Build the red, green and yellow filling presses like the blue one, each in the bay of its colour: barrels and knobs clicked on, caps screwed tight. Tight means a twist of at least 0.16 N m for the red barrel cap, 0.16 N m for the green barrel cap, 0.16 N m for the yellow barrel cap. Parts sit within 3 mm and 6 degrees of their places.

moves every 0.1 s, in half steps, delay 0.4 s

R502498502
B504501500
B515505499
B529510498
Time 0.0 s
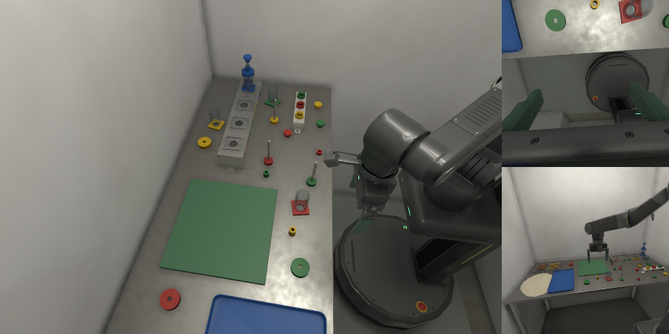C552 R560644333500600500515500599110e641551365

R494504499 B541515497
B550518497
B555519496
B555519496
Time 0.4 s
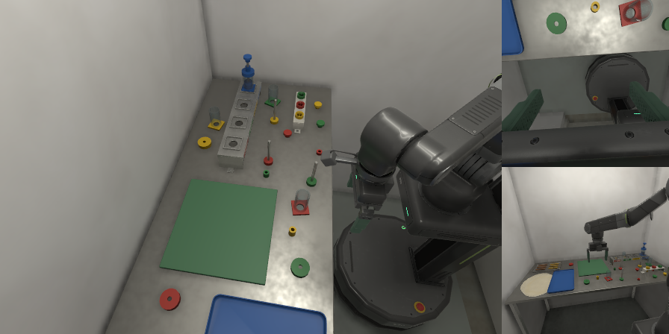C552 R555643332500600500515500599110e634551364

B550518496
B542515497
B531511498
B518506499
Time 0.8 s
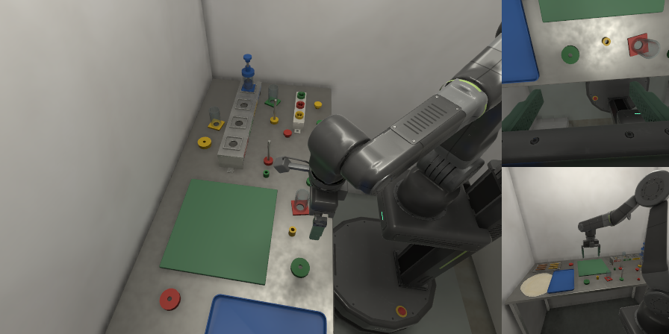C552 R530644329500600500516500599110e610551360

hold
hold
hold
hold
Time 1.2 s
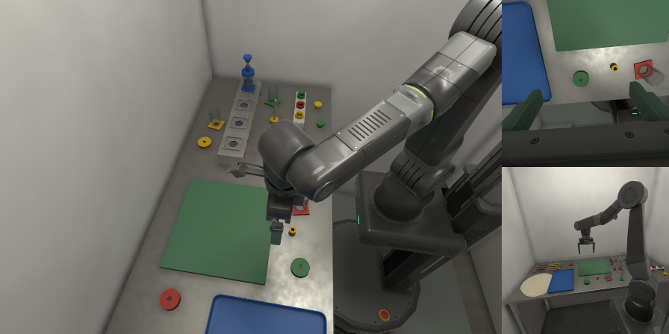C552 R514644327500600500517500599110e596551358

hold
hold
hold
R497502518
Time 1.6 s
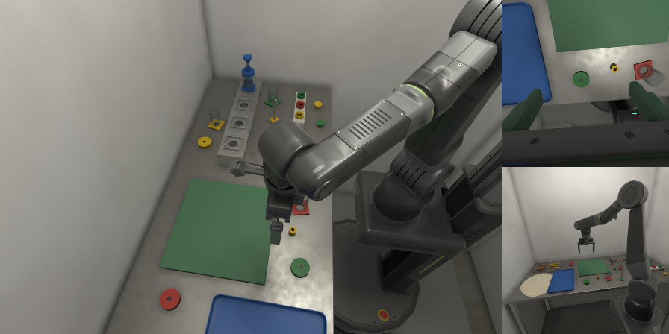C552 R515644327500600500517500599110e595551358

R489508537500500500460
R478514561500502500460
R471518582500502500460
R465522603500504500500
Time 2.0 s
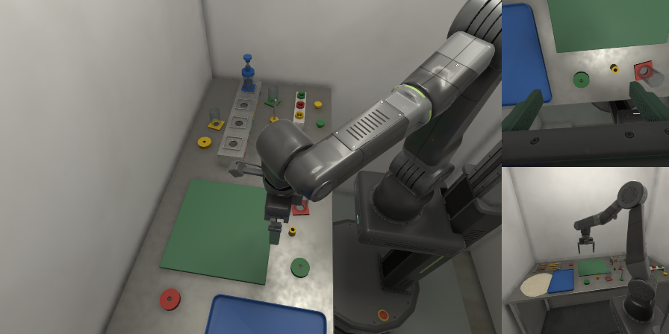C552 R514644328500600500517500599110e595551358

R460526617500506500500
R457528620502506502475
R457528620502506502500
R458526618502506500500
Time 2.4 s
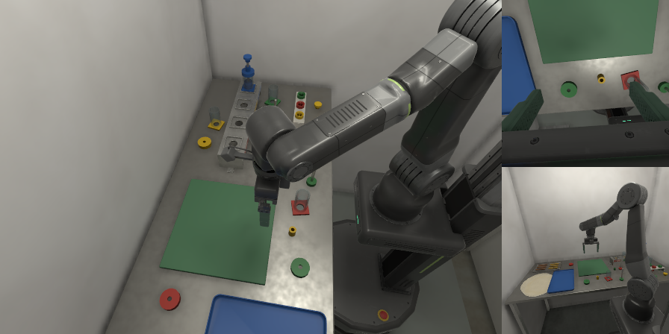C552 R508648345501600500518500598089e591552361

R457528620502506500500
R457528620502506500500
R458528618500508500500
R458528618500508502500
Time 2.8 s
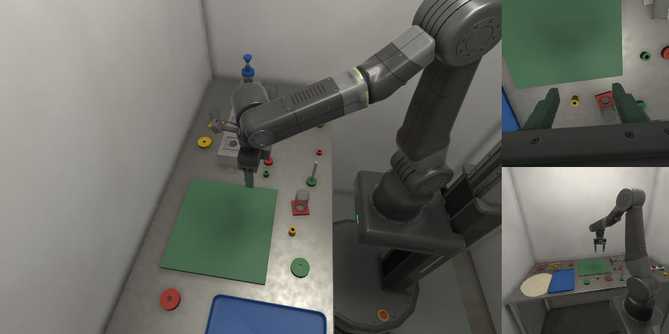C552 R497655374501600500524500597064e581555366

R458528618502508502500
R458526618502508500500
R458526618502506500500
R460526619502506500500
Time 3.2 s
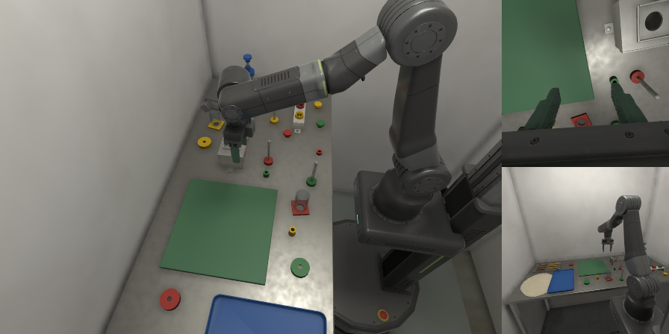C552 R488661400500600499529501596064e569560375

R460526619502508502500
R458528618502506502500
R458528616502506500500
R458528616500506500500
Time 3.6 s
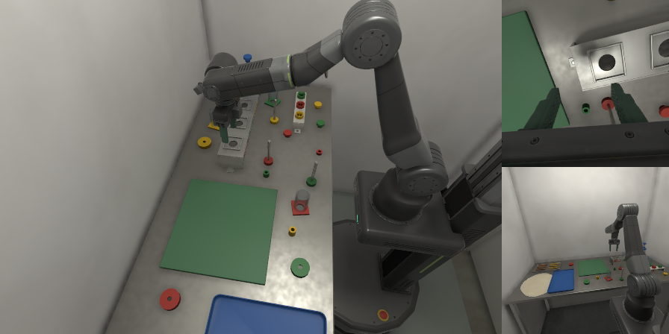C552 R480667423501600499533500594064e556569387

R458526614500506500500
R462524605
R469522590502502502500
R478514565502502502500
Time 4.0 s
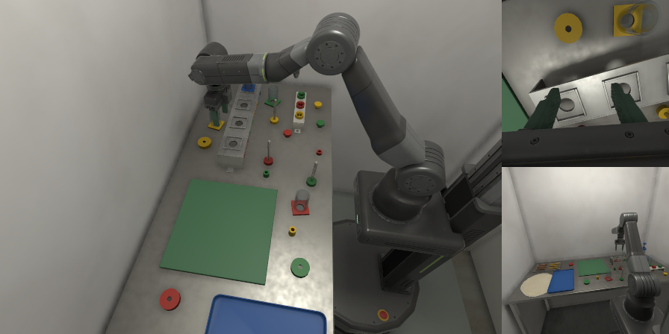C552 R470673448500600499538500593064e544583401

R486508542
R494502519
R499500504
hold
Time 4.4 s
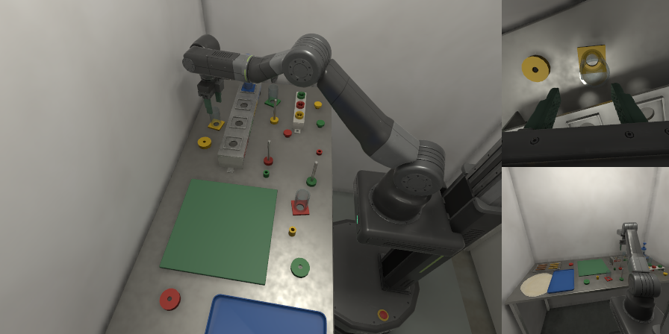C552 R462678469500600499540501592064e535600413

hold
hold
hold
R503496496
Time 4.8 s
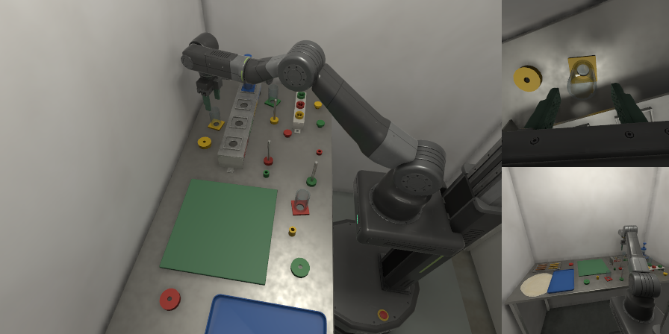C552 R462679471500600500540500592064e534603415

hold
R503496496
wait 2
R501512494
R504528491
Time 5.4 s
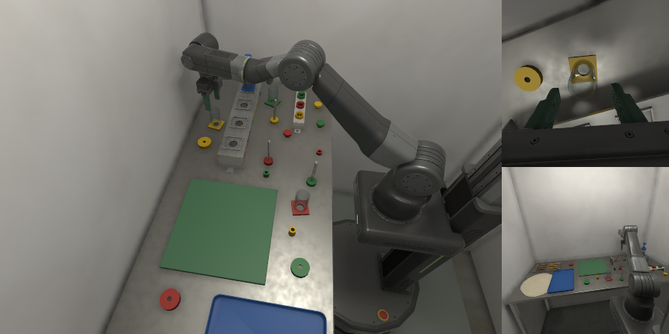C552 R462678471500600500540500592064e534603415

R503542493
R503546494
R501542496
R501530496
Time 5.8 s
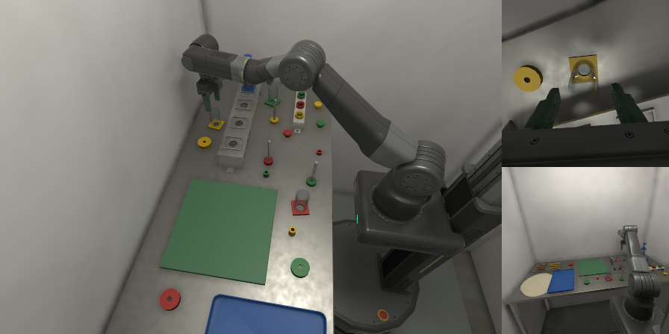C552 R462682470500600500540500592064e534603415

R502514498
hold
hold
R502498498500500500460
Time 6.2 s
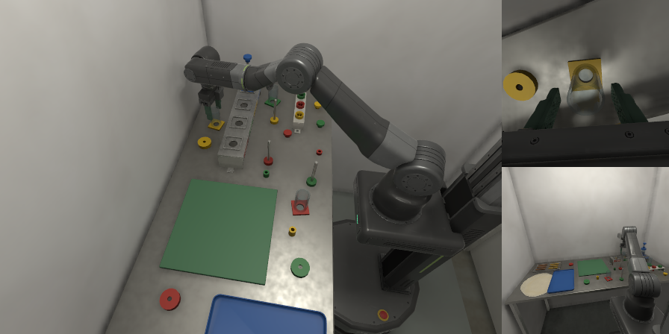C552 R462691469500600500540500592064e533605415

R502498498500500500460
R502498498500500500460
hold
R500498498500500500460
R500498498500500500490
R500498498502500500490
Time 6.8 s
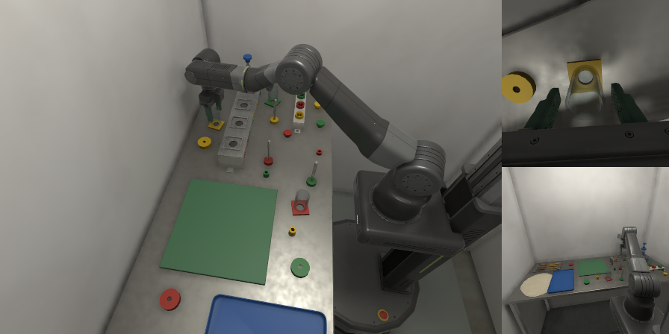C552 R462691470500600500540500592045e533606415

R502498498502500500490
R503498496
hold
hold
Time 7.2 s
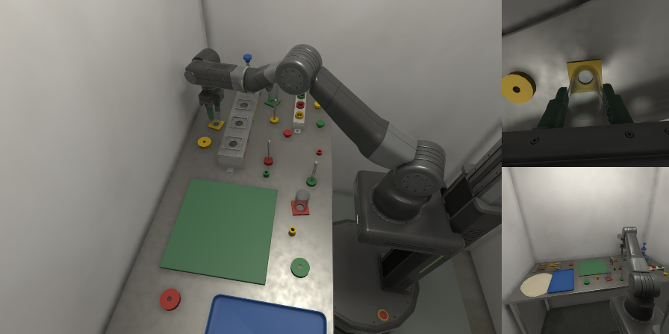C552 R462691470500600500540500592043e533606415

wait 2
R502484498
R502466498
R500442498
R500424498
R502418498
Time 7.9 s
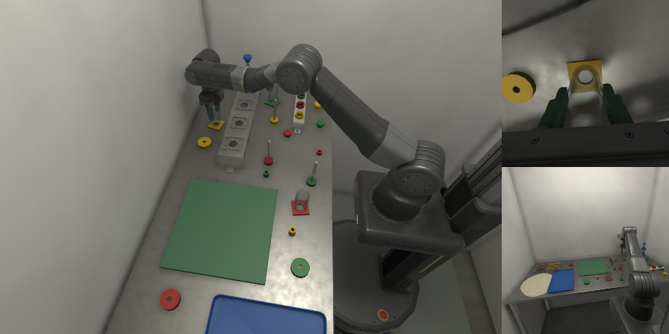C552 R462691470500600500540500592043e533605415

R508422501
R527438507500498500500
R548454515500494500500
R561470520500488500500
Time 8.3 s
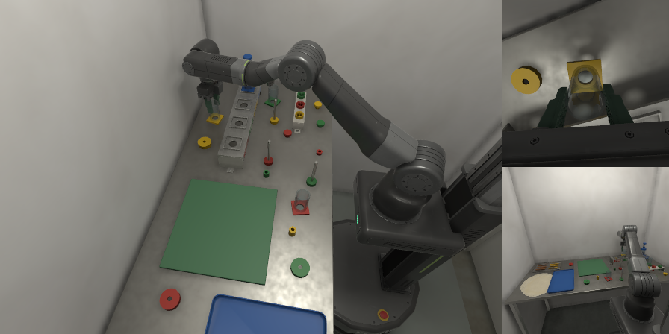C552 R462678470500600500540500592043e535601414

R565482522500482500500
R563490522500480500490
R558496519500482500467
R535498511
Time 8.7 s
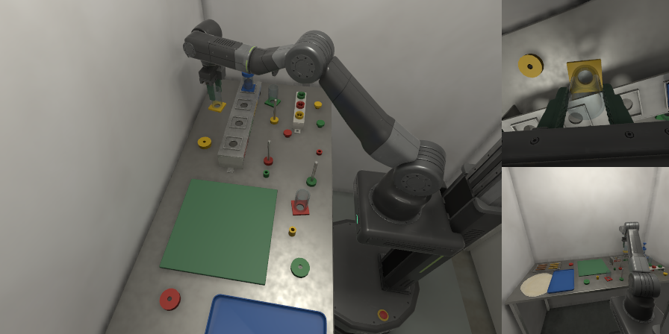C552 R469666472500600500537500593043e542592414

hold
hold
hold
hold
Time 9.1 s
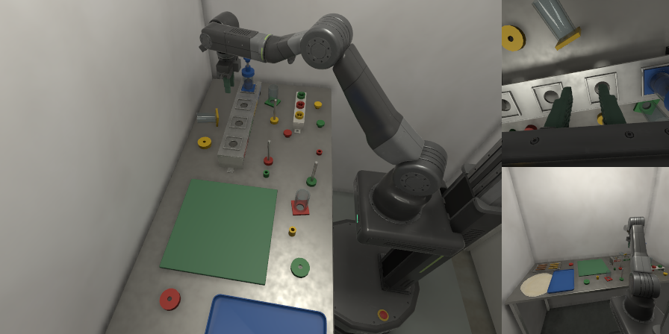C552 R482665477499600500524500597012e549586415

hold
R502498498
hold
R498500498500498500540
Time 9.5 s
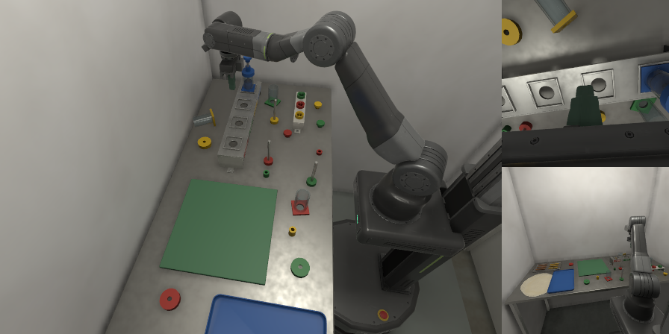C552 R482665477500600500524500597000e549586415

R489506496500494502540
R477516494499490504540
R467524494501482504540
R458528494501474506540
R449532492501464508540
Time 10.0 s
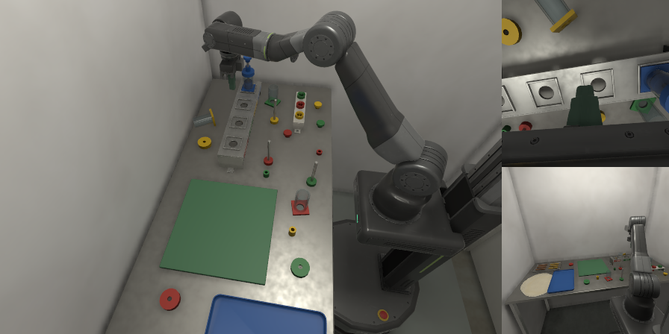C552 R481665477500600500523500597000e548586416

R443540491500456510526
R437550488500452512500
R443554489500456512500
R463554493501470508500
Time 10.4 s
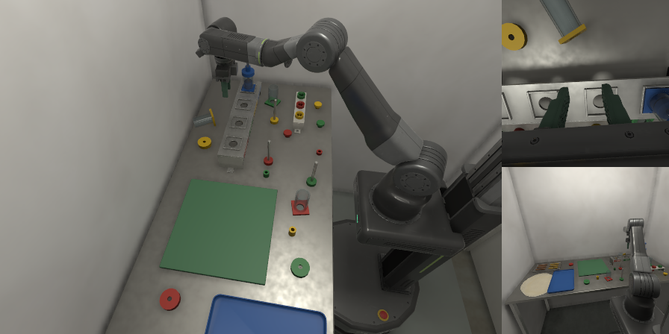C552 R473671476496600499507501600059e543593417

R482548497501482506500
R493538497
R499528496
R501514496
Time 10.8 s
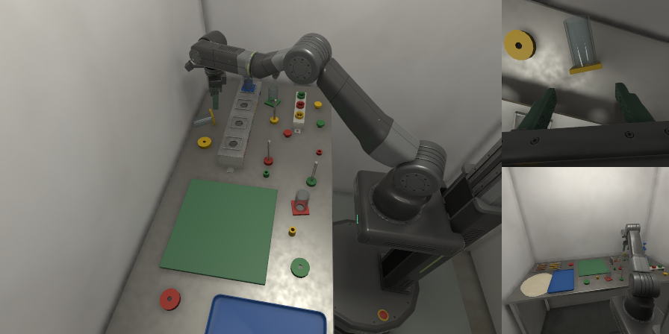C552 R460682475489599497474500597074e536603418

hold
hold
R500510498
R498522498
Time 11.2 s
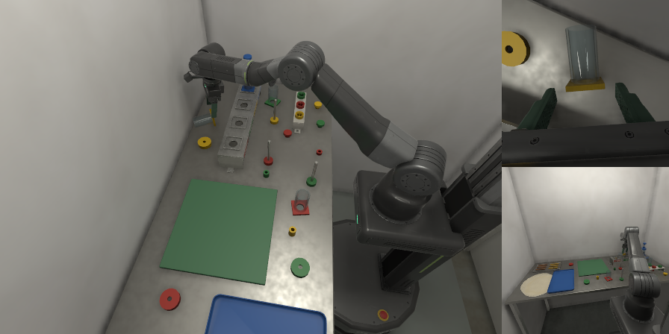C552 R459690474487599496469500595074e535606419

R498532498
R498534498
R499534496
R499530496
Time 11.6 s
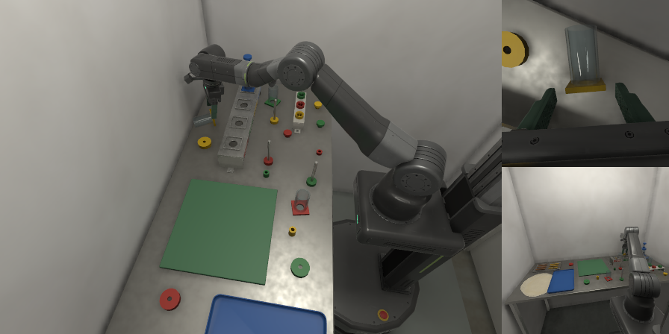C552 R458693474487599496470500595074e534607419

R501524496
R500514498500500500460
R500504498500500500460
R500500498500500500460
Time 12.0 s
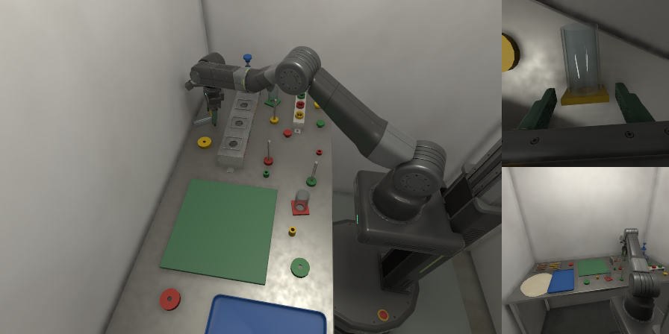C552 R458700474487599496470500595074e532611420

R502498498500500500460
R502498498500500500490
R502498498500500500490
R502498498500500500490
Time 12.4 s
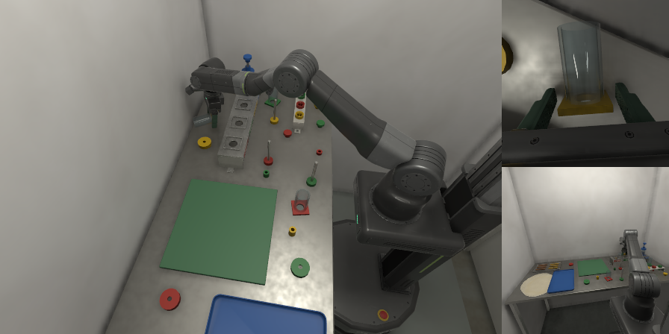C552 R457703474487599496470500595058e532612420

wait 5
R509484496
R517468495
R517448497
R513434496
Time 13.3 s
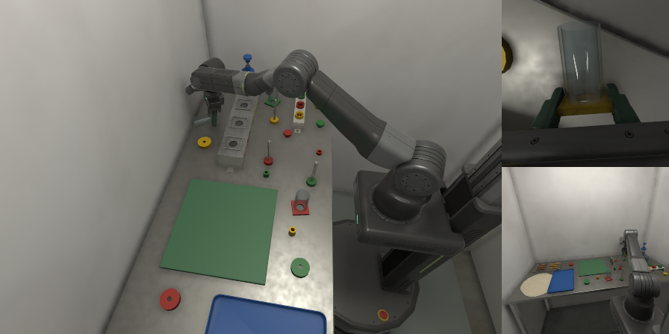C552 R458703474487599496469500595053e532612420

R505410497500496500500
R505390497500492500500
R516380491500486500500
R532382480500482500500
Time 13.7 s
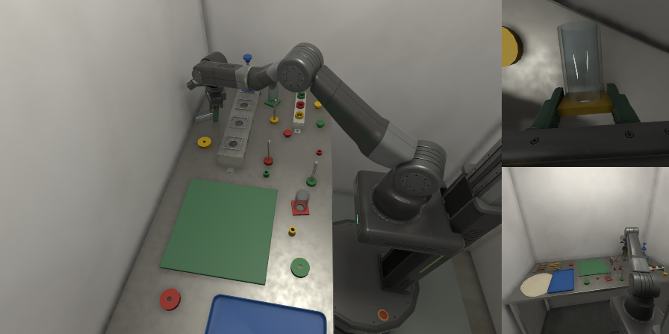C552 R461691474487599496469500595053e535605419

R563412459500478500500
R592450442500476500500
R610478433500474500500
R612492431500472500500
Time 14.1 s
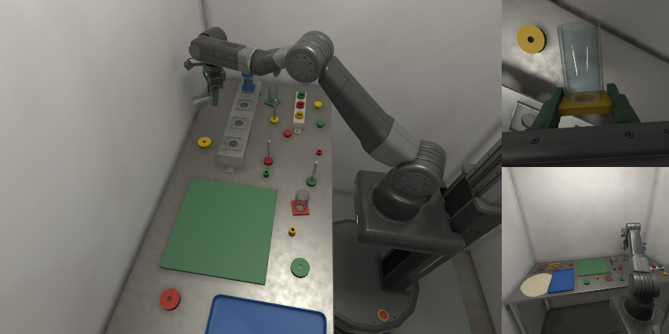C552 R465667471488599494459500591053e541594416

R612498431500472500500
R612498431498472500500
R615498430498470500500
R614498432500470498500
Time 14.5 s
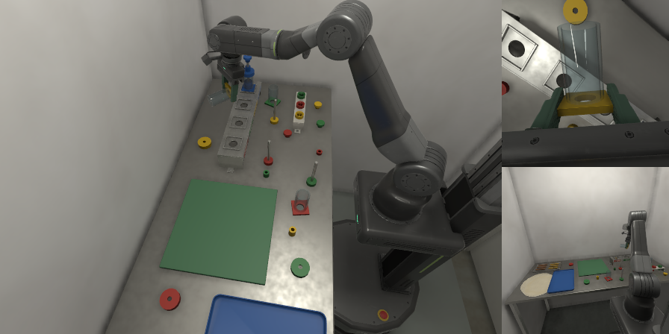C552 R485663459488599493443499582053e559573406

R614498432500470498500
R612500431498472500500
R610510433498474500500
R605526436500474500500
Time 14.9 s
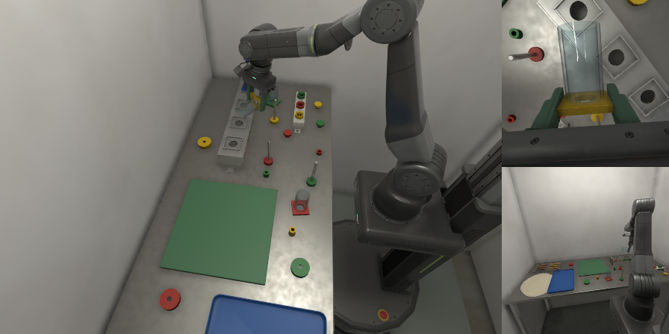C552 R513662442490599490425499566053e577559396

R580562452500476498500
R550596471500480498500
R521616488498484500500
R507614495500488500500
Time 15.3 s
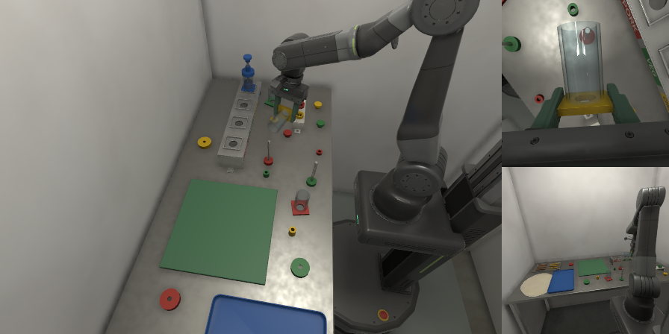C552 R536667428492599488413499550053e593552386

R502596498
R500572498
R500552500
R502538498
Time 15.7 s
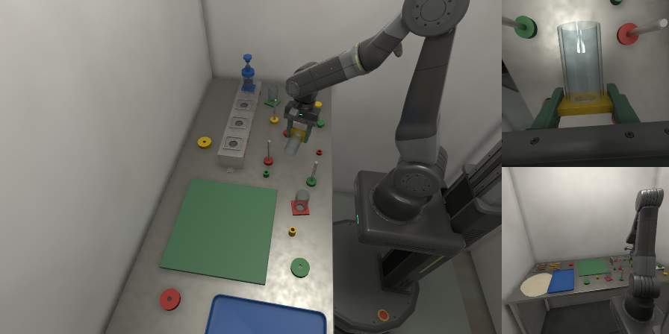C552 R540689426494599487408500540053e582556392

R502520498
hold
hold
hold
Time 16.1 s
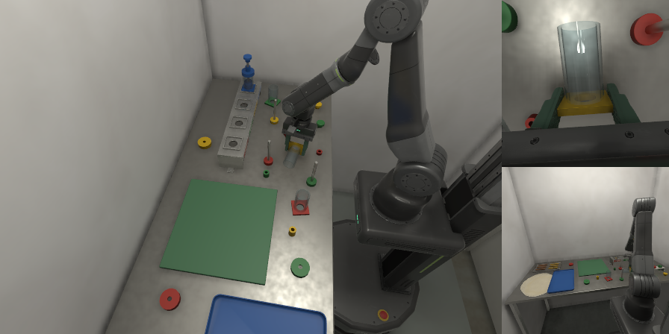C552 R540702426494599487408500540053e572562398

hold
hold
R500498500
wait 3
R502500498500500500511
hold
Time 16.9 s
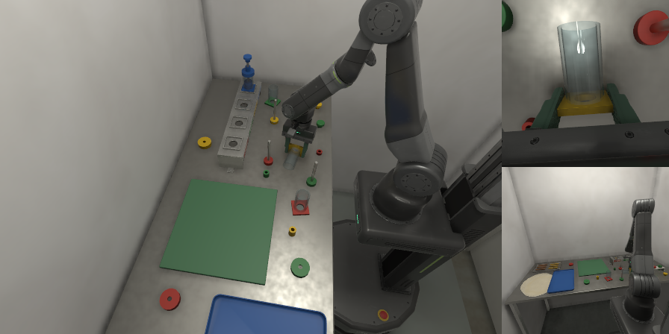C552 R540702426494599487408500540053e571563399

hold
hold
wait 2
R502492500
R502484500
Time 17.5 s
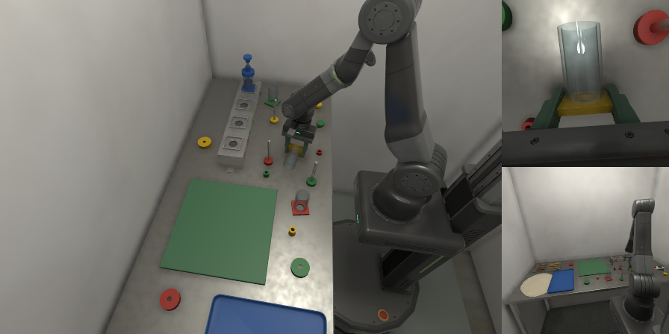C552 R540703426494599487408500540057e571563399

R502472502
R503462505
R505456505
R503454505
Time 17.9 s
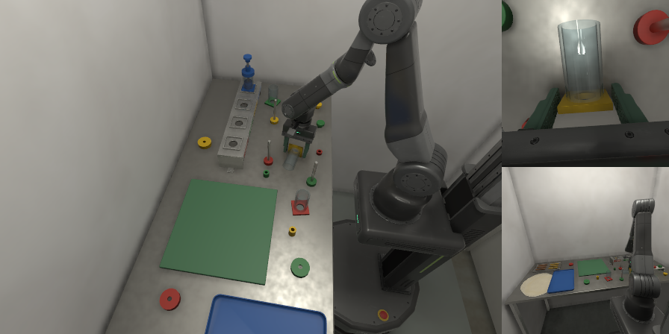C552 R540702426494599487408500540064e572562398

R502458500
R499464494502500498500
R496472487509500496500
R493480482518500493500
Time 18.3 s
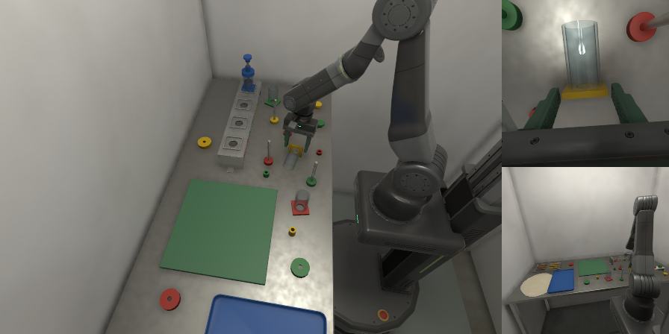C552 R541693427494599487408500540064e579558395

R492486478527500489500
R491490474534500484500
R489492472542500481500
R487494469548500481500
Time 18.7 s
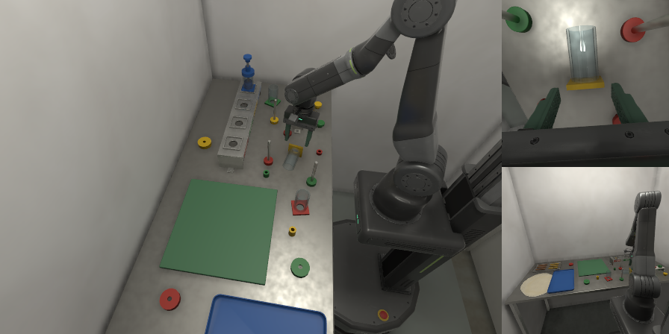C552 R540686426497600492408500540064e584555389

R486496467553500479500
R485496469553500477500
R485498469553500477500
R486502467551500479500
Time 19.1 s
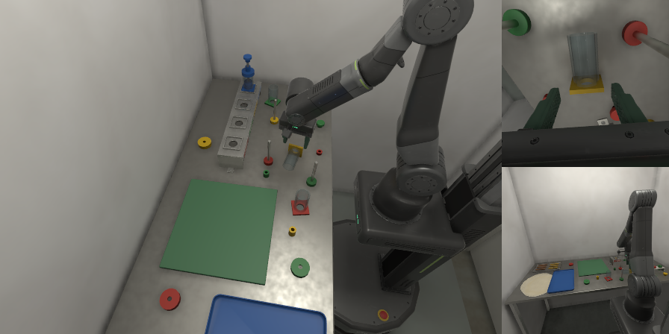C552 R538684420509598519408501540064e581555379

R489512473542500483500
R495528485528500489500
R502536498515500495500
R506532509
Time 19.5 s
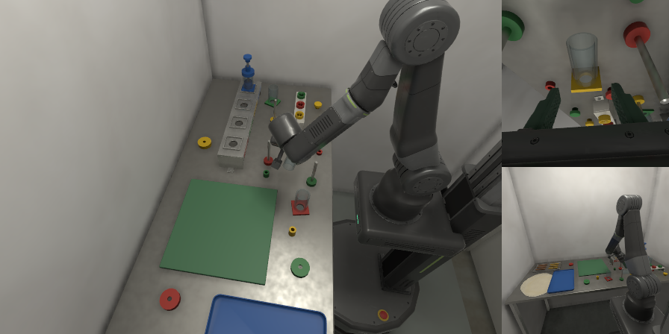C552 R535684413524580555408500540064e566561368

R506522511
R505510507
R504500501500500500500
R502498500
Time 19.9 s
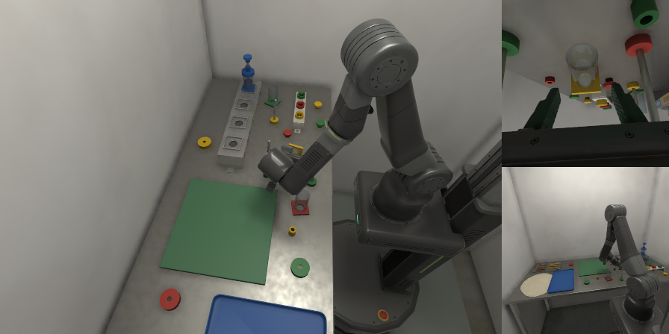C552 R533690411529566569408500539064e554569364

hold
hold
hold
hold
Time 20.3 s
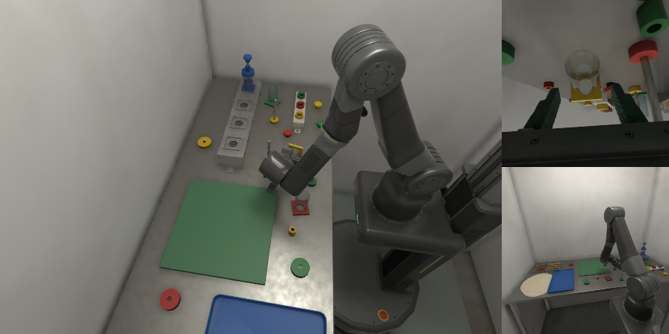C552 R534692412529566569408500539064e553570364

R502500500
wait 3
R505508505
R508518512500502500500
R509526516
R509530516
R510528514
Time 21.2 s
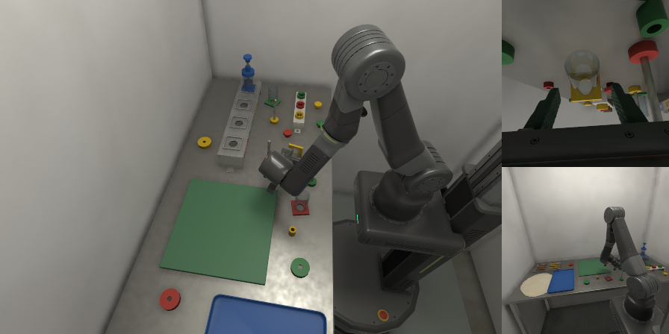C552 R534693412529566569408500539064e552571364

R508524512
R506518509
R505512507500500500460
R503506505500500500460
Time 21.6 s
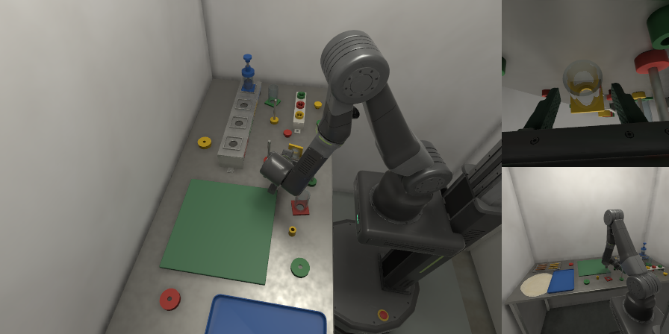C552 R536699415530566569408500540064e547575367

R502502500500500500460
hold
R502498500500500500460
R502498500500500500490
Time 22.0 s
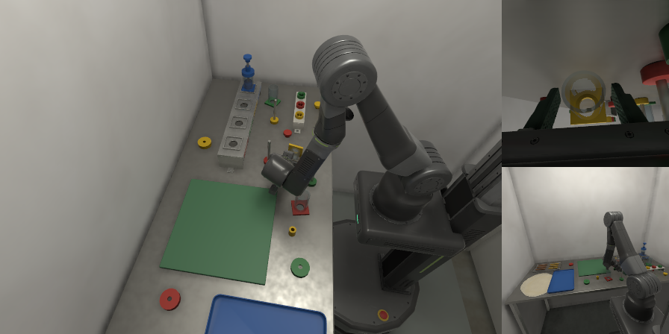C552 R536702417530566569409500540064e545577368

R502498500500500500490
R502498500500500500490
hold
hold
hold
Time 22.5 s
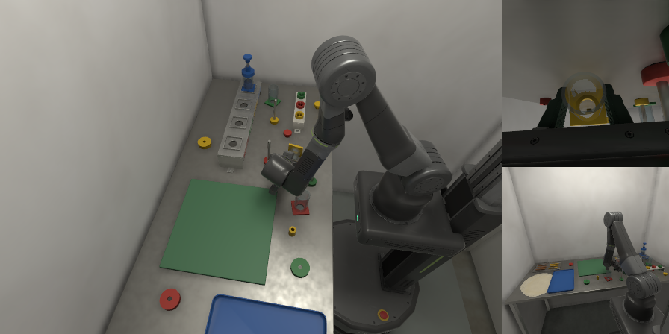C552 R536702417531566569409500540043e544577368

hold
R502484500
R502468500
R502454498498498502500
R500450498493498503500
R499460496478500510500
R499476494458500517500
R499484494448498519500
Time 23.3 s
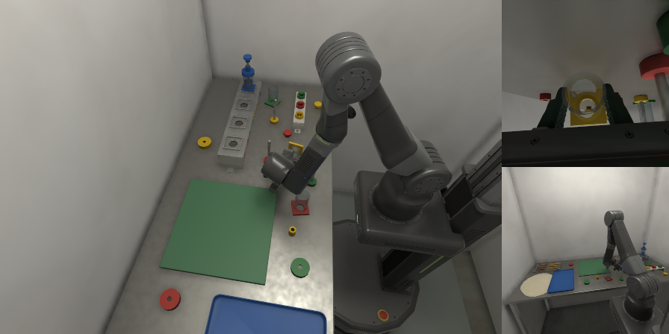C552 R536698417530566569408500540043e550572368

R499486492445498520500
R499486494445498522500
R499488496445498522500
R500490498445496522500
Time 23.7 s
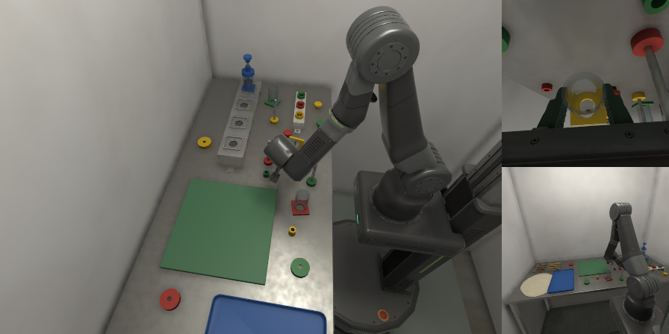C552 R536690416523582552408501539043e566561373

R500492498443496520500
R502492498443496520500
R502494500443496522500
R502496500443498522500
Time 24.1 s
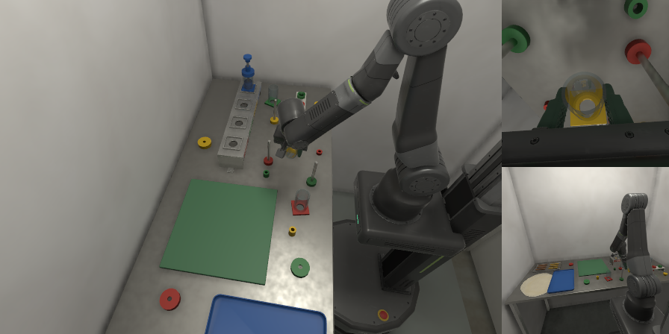C552 R535688415508599514407502537043e580556381

R502496502443498520500
R504498503445496520500
R503500505452496519500
R502510502463498515500
